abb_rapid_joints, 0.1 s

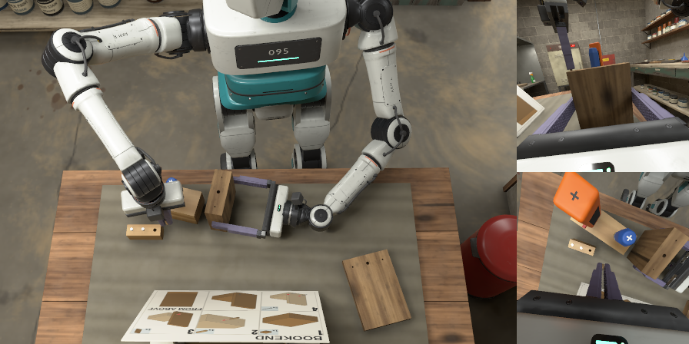R joints -40 137 35 95 -56 74 25, 474 -313 165, 0 0 -100, -9 100 0, 6. L joints 47 12 -67 68 141 -57 83, 412 -178 83, -28 -96 0, -96 28 0, 120. Torso joints 384. Base. Camera 908 -89 1401, -40 1 -92, 10 99 -3
T_ROB_R: MoveAbsJ [-40.0,137.3,34.7,95.3,-55.9,73.7,24.8], vmax, fine, tool0;
T_ROB_R: g_MoveTo 6.0;
T_ROB_L: MoveAbsJ [47.4,11.5,-66.8,67.6,141.1,-57.3,83.1], vmax, fine, tool0;
T_ROB_L: g_MoveTo 119.9;
Set_torso [383.7];
Set_base [0.0,0.0,0.0];

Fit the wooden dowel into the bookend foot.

T_ROB_R: MoveAbsJ [-42.7,139.3,44.7,94.9,-56.3,79.0,31.6], vmax, fine, tool0;
T_ROB_R: g_MoveTo 0.0;
T_ROB_L: MoveAbsJ [47.3,11.5,-66.8,67.3,141.0,-57.3,82.8], vmax, fine, tool0;
T_ROB_L: g_MoveTo 100.0;
Set_base [0.0,0.1,0.0];
